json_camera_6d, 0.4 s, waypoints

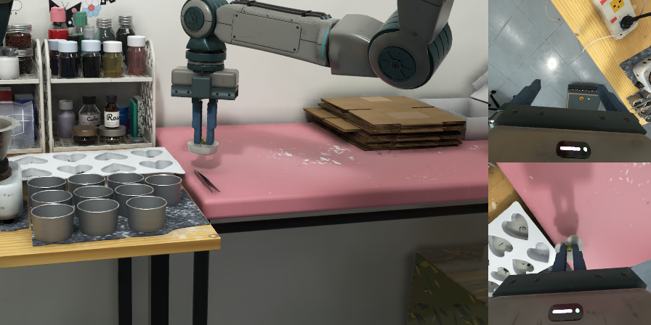R -71 -45 1271, -4 96 28, 99 7 -11, 11. L -552 -52 715, -4 96 27, 46 -22 86, 110. Camera 365, 4 -96 -27
{"right": {"position": [-0.071, -0.045, 1.271], "rotation": [0.127, -0.269, 0.955, 0.991, 0.071, -0.112], "gripper": 0.011}, "left": {"position": [-0.552, -0.052, 0.715], "rotation": [-0.886, -0.156, 0.437, 0.463, -0.223, 0.858], "gripper": 0.110}}

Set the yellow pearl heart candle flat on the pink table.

{"right": {"position": [0.021, -0.043, 1.287], "rotation": [0.130, -0.269, 0.954, 0.991, 0.068, -0.116], "gripper": 0.008}, "left": {"position": [-0.552, -0.052, 0.715], "rotation": [-0.885, -0.157, 0.437, 0.463, -0.224, 0.858], "gripper": 0.110}}
